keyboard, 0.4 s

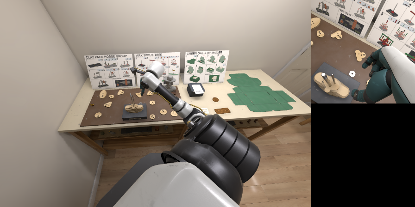R -95 474 510, -31 94 -17, -20 11 97, 34, tips 15 13 125, 15 80 125, 7 43 74, -10 40 66, -22 39 59. Base. Head -45 50. Camera 694, 0 77 64, 100 0 0

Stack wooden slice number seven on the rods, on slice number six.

> a25 r14 w11 i2 e5 l1 x1
